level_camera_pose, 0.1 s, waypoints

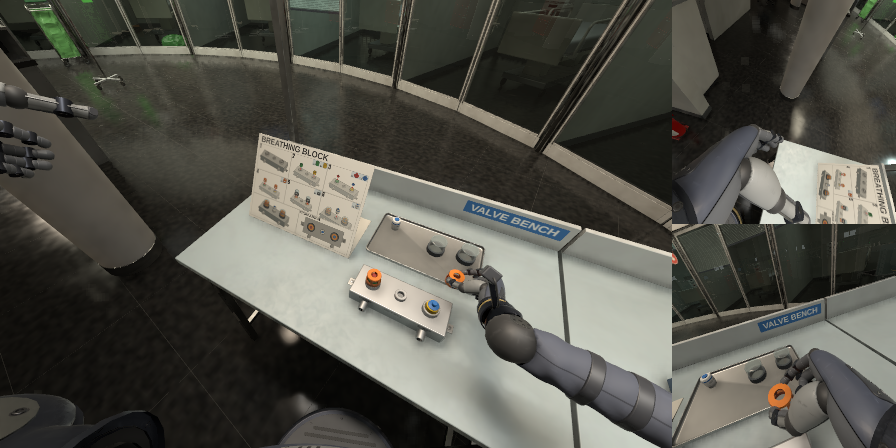R 310 541 325, -34 67 66, 89 -1 46, 21, tips 15 21 124, 15 70 126, 6 44 64, -10 41 57, -21 40 52. L -364 152 311, 35 65 67, 90 -43 -6, 96, tips 15 12 123, 21 -106 124, 4 -106 125, -13 -107 122, -28 -104 102. Base. Camera 660, 0 73 68, 100 0 0
R577635331466567566589499546021t500500500i500500500m500500500r500500500l500500500 L409538328535565567590457494096t500500500i500500500m500500500r500500500l500500500 B500500500

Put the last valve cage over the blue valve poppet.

R571632326456566561581500559005t501512497i502488497m500501499r499500500
